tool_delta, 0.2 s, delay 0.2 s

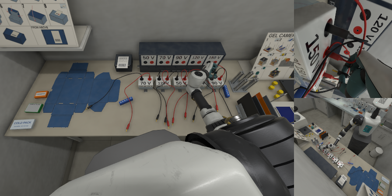R 444 607 523, 94 34 0, 0 -3 100, 0, tips 18 35 106, 19 55 108, 7 45 62, -10 44 55, -22 42 50. Base. Head -20 60. Camera 714, 0 87 49, 100 0 0

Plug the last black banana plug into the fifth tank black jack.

R524499510500500500501t502518490i505481485m500500501r500499500l500499501 B500500500
